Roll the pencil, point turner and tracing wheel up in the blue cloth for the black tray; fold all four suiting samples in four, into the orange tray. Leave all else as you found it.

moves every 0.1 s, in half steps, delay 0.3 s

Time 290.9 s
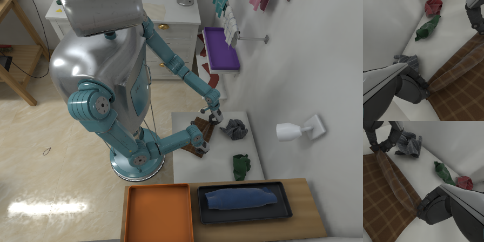C560 R542758350471596506593529480000t516542623i522554625m504552624e468697319 L566758398474596513414471542000t514458623i520445625m505446624e504689448

R476512510501500508500 L477512512503500507500
R485508506 L485508506502500505500
R495504502501500502500 L495502502
R500500500
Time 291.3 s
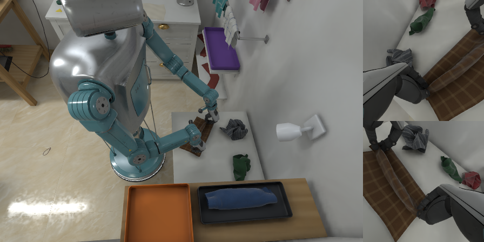C560 R536761352464593508591537480000t516542623i522554625m504552624e467698320 L560761401467593516417464541000t514458623i520445625m505446624e503690449

hold
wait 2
R495504502502500504500 L495504502502500504500
R490508507501500508500 L489508505503500507500
R486510508502500510500 L487510506503500507500
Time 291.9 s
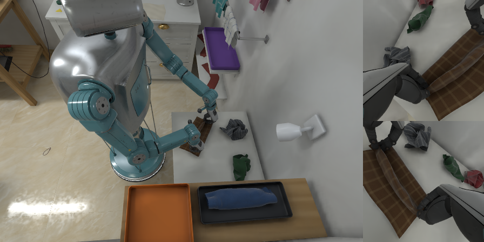C560 R536761353463593508591538481000t516542623i522554625m504552624e466698320 L560761401466593517417462541000t514458623i520445625m505446624e502690449

R486510508501500508500 L488510507503500507500
R485512506501500508500 L484512509506500508500
R485512506502500510500 L485512506506500508500
R491506504 L491508504
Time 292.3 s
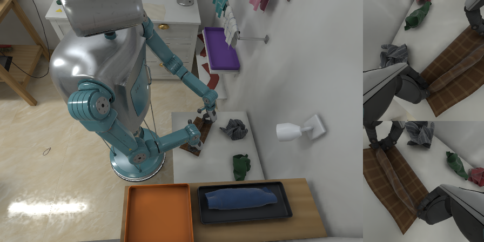C560 R533763354458590509588543481000t516542623i522554625m504552624e467698322 L557763402461590519419457540000t514458623i520445625m505446624e503690448

hold
R500500500
hold
hold
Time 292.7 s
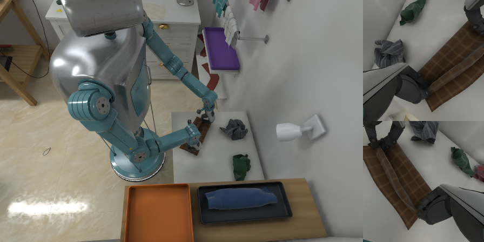C560 R531764355454588510586547481000t516542623i522554625m504552624e467698322 L555765403458588521421453539000t514458623i520445625m505446624e503690448

hold
R498500501499500498500t501511496i499492497m501499499 L498500501t502490496i500509497m500502499
R496500502t500502499i499499499m500504500 L496498502499500498500t501499499i500502499m500497500
R495498502499500498500t500491501i499507500m500510501 L495498504t501509501i501494500m499492501
R495498502498500496500t500488502i499510501m500511501 L495498504498500496500t501512502i500491501m499490501
R495498502t500487502i500510501m500509501 L496498502t500513502i500490501
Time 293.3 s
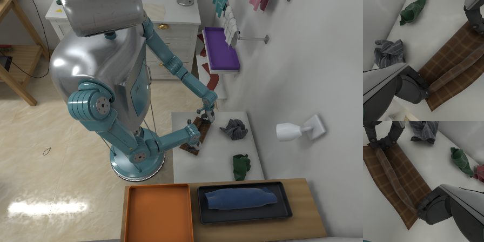C560 R530764355455589510587546481000t515542623i522554625m504553624e466699322 L555764403459589521420454539000t515458623i521445625m505445625e502691448

R496498502500500496500t500493501i500505501 L495498502497500497500t500507501i500495500m500496500
R496498502m500501500 L495498502t500502500
R495500502499500498500 L495500502499500498500
R495500504499500498500 L496500502498500496500
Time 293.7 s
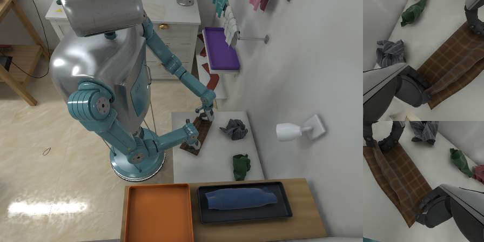C560 R530764356457590509588544481020t515530625i521564626m504564625e465699322 L554764404461590519419456540020t515471625i521435625m504436625e500692451

R497498503498500496500 L496500502
R496498502 L495498502498500496500
R496500502498500496500
R496500502501500497500
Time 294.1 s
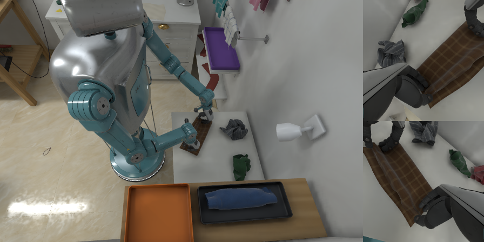C560 R529764356459591509589542481020t515529625i521564626m504564625e463700322 L553764405462591518419458540020t515471624i521435625m504435625e499693453

hold
hold
hold
R501498497495502489500t500496500i500504500m500505500 L500498500494500487500t500506500i500494500m500494500
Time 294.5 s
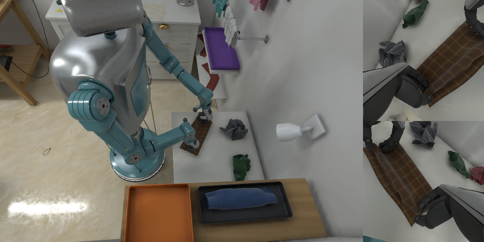C560 R528764357460591509589541481020t515529625i521564626m504564625e462700321 L552764405463591518418459540020t515471624i521435625m504435625e498693454

R503496497491504475500t500490500i500510500m500510500 L502494499488500477500t500512500i500489500m500489500e473512538
R503494497491506469500t500489500i500511500m500511500 L502494499485500472500i500489500m500489500
R503492497493506468500e464508487 L504494498485500472500
R503494497493506468500e465508489 L504494498485500472500
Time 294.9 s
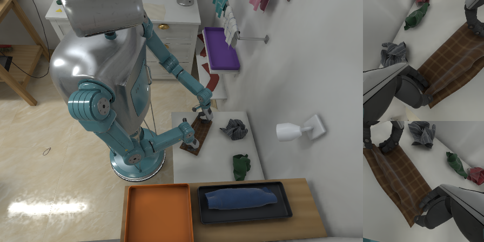C560 R529763356471595506593530478033t515523625i521571626m504571625e459701321 L553763405474596513414471542035t515478624i521428625m504428625e495695457

R503494497491506469500 L504494498484500470500
R504494498491504469500 L504494498486500469500
R504496498490504467500 L504496498485500472500
R503496497492506466500 L504496498485500472500
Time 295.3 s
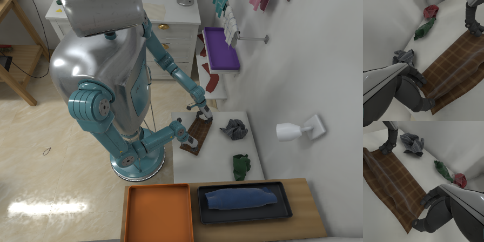C560 R530762355491600502596509473043t515518625i521576626m504576625e451703319 L555762404492600504411491544044t515482624i521423625m504423625e487698464

R502496499493506470500 L502496499486500473500
R502498499495502483500 L501498497493500484500
L501500497498500495500
R502500499
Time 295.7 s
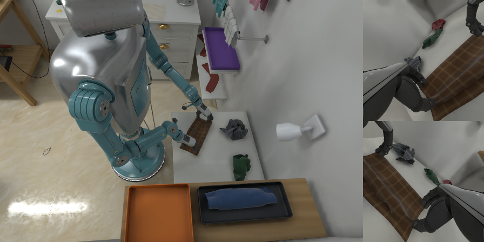C560 R532761354514599496594486469044t515518625i521576626m504576625e444704320 L556761403513599493411514544044t515482624i521423625m504423625e479700467

hold
hold
hold
R502504499 L500504500
R503508501 L499508498
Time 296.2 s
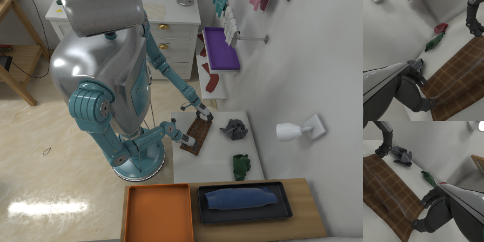C560 R532761354516599495594483470044t515518625i521576626m504576625e444704320 L556761403515599492412517544044t515482624i521423625m504423625e478700467

R503510503 L498510496
R502510504 L500510496
R502508504 L500510496
R503510501 L501510497
